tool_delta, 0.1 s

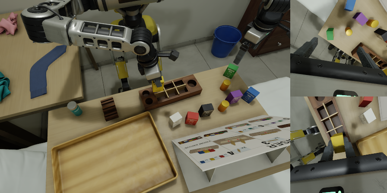R 24 528 389, 25 97 4, 13 1 -99, 28. L 378 495 486, 1 100 0, -76 0 -65, 110. Base. Camera 1471, -4 86 51, 100 5 0

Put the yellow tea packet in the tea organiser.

R541498525503501487490 L500500500 B500500500
